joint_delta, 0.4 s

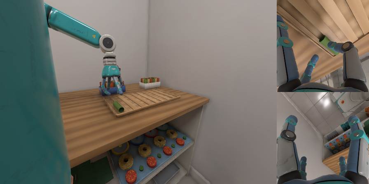R joints 147 53 -123 89 143 -82 -47, 451 -178 347, 0 0 -100, 0 100 0, 126, tips 0 -73 123, 72 0 123, 0 72 123, -72 0 123. L joints 81 113 -95 121 -76 65 13, 320 482 83, 0 -10 -99, 99 -11 1, 33, tips 0 23 123, 92 0 112, 0 -23 123, -96 0 109. Torso joints 334. Base. Head 50 17. Camera 138 72 219, 61 74 -30, 77 -64 0

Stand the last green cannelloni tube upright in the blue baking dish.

Rt500500500i500500500m500500500 L497481504505492496510500t500500500i503500497m500500500r501500500 B500500500 E499500
